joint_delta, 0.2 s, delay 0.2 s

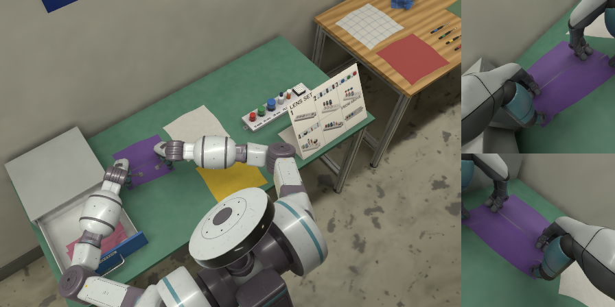R joints 77 32 -66 92 30 -71 56, 818 -82 24, 0 0 -100, 100 2 0, 46, tips 21 25 154, 30 91 155, 6 91 155. L joints 80 35 -67 87 42 -59 35, 846 105 26, 1 0 -100, -96 29 -1, 46, tips 21 -25 153, 30 -91 155, 6 -91 155. Torso joints 474. Base. Camera -260 201 1742, 46 -27 -85, -57 -82 -5

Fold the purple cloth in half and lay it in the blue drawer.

R498499500499497500502501t500500500i500500500m500500500 L499500501499500503499501t500500500i500501500m500500500 B500500500
